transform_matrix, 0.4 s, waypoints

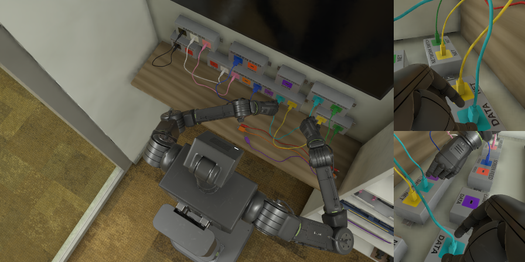R 512 -196 1153, 83 -14 -54, 17 99 0, 14, tips 13 21 104, 13 58 105, 5 37 60, -8 34 55, -18 33 49. L 565 -6 1013, 78 5 -62, -6 100 1, 13, tips 13 -21 105, 12 -58 106, 6 -36 61, -8 -34 54, -19 -34 47. Base. Camera -109 -154 2504, 25 24 -94, 53 -85 -7
right matrix: -0.534 0.165 0.829 0.512 0.091 0.986 -0.138 -0.196 -0.841 0.002 -0.542 1.153; gripper: 0.014; thumb: 0.013 0.021 0.104; index: 0.013 0.058 0.105; middle: 0.005 0.037 0.060; ring: -0.008 0.034 0.055; little: -0.018 0.033 0.049
left matrix: -0.623 -0.061 0.780 0.565 -0.032 0.998 0.052 -0.006 -0.782 0.007 -0.624 1.013; gripper: 0.013; thumb: 0.013 -0.021 0.105; index: 0.012 -0.058 0.106; middle: 0.006 -0.036 0.061; ring: -0.008 -0.034 0.054; little: -0.019 -0.034 0.047
base: 0.000 0.000 0.000

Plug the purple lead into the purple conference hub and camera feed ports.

right matrix: -0.397 0.534 0.747 0.405 0.253 0.846 -0.470 -0.213 -0.882 0.002 -0.471 1.013; thumb: 0.013 0.020 0.104; index: 0.013 0.059 0.105; middle: 0.005 0.037 0.062; little: -0.017 0.033 0.049
left matrix: -0.494 -0.231 0.838 0.476 -0.108 0.973 0.204 0.037 -0.863 0.011 -0.506 1.013; thumb: 0.013 -0.020 0.105; index: 0.012 -0.057 0.106; middle: 0.005 -0.037 0.063; ring: -0.009 -0.034 0.055; little: -0.018 -0.033 0.049
